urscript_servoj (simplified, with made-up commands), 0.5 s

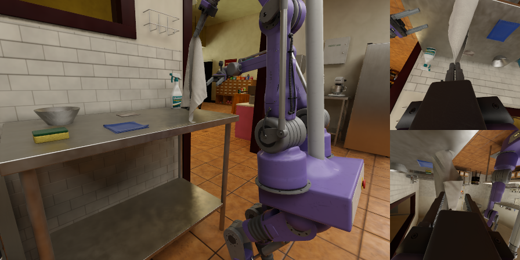R joints 11 21 90 66 115 69, 433 -67 1097, -32 90 -31, -94 -33 0, 50. L joints -18 -4 30 -17 47 -139, 396 105 1323, 58 0 -81, -23 96 -17, 2. Torso joints 236. Camera -283 774 1102, 69 -68 -25, -70 -71 2
right: servoj([0.1931, 0.3648, 1.5757, 1.1575, 2.0096, 1.2090])
right: rq_move(94)
left: servoj([-0.3077, -0.0696, 0.5240, -0.2942, 0.8234, -2.4341])
left: rq_move(249)
set_torso([0.236])

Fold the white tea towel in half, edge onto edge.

left: servoj([-0.3085, -0.0694, 0.5237, -0.2956, 0.8238, -2.4338])
left: rq_move(255)
